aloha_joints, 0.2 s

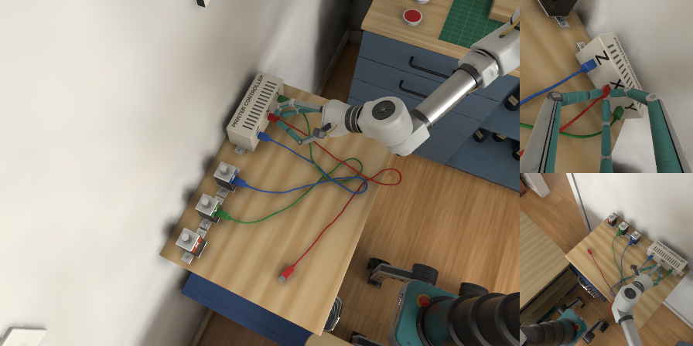R joints 50 59 -84 117 -5 -59 151, 666 -251 47, 85 -4 -52, 22 -88 43, 14, tips 0 -14 198, 11 7 198, -12 6 198. Torso joints 395. Camera 453 226 931, 21 -33 -92, -92 -39 -7
[0.879, 1.036, -1.471, 2.037, -0.090, -1.035, 2.634, 0.08, 0.000, -0.014, 0.198, 0.011, 0.007, 0.198, -0.012, 0.006, 0.198, 0.395]

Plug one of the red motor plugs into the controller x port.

[0.884, 1.064, -1.485, 2.080, -0.093, -1.019, 2.615, 0.17, 0.000, -0.022, 0.199, 0.018, 0.010, 0.200, -0.018, 0.010, 0.199, 0.395]
